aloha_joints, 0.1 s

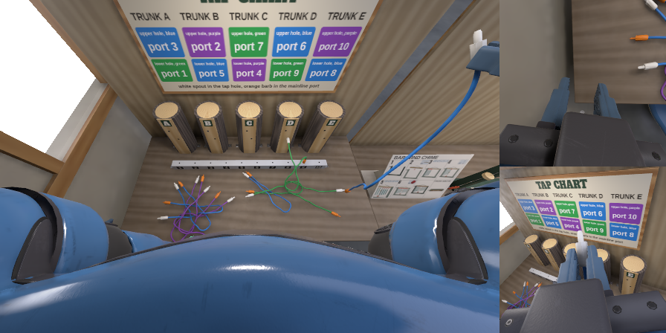R joints 70 59 140 105 -101 19, 356 -355 1595, 84 48 -26, 50 -87 0, 14. L joints 87 -6 130 30 -106 -90, 205 549 1092, 50 22 -84, -19 -92 -35, 35. Torso joints 831. Base. Head 0 62. Camera 95 0 1738, 47 0 -88, 0 -100 0
[1.522, -0.097, 2.268, 0.532, -1.848, -1.578, 0.38, 1.225, 1.033, 2.435, 1.824, -1.763, 0.328, 0.15, 0.831, 0.000, 0.000, 0.000, 0.000, 1.081]

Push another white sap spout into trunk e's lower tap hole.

[1.522, -0.097, 2.269, 0.532, -1.848, -1.578, 0.38, 1.224, 1.026, 2.440, 1.820, -1.763, 0.324, 0.00, 0.831, 0.000, 0.000, 0.000, 0.000, 1.081]
